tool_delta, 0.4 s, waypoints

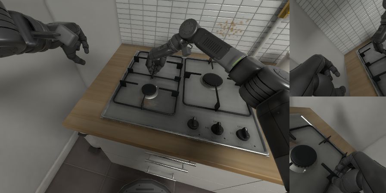R 44 390 487, -12 99 0, -99 -12 10, 0, tips 16 41 124, 21 58 125, 4 55 125, -12 53 121, -28 53 110. L -188 221 354, 5 94 35, -13 35 -93, 14, tips 15 -26 124, 15 -67 125, 7 -43 74, -10 -40 66, -22 -40 59. Base. Head 0 45. Camera 612, 0 76 65, 100 0 0

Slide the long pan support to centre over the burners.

R500500503500500500514t500488500i500509500m500510499r500510500l500511500 L500500500500500500501t500500500i499500500m500501499r500500500l500500500 B500500500
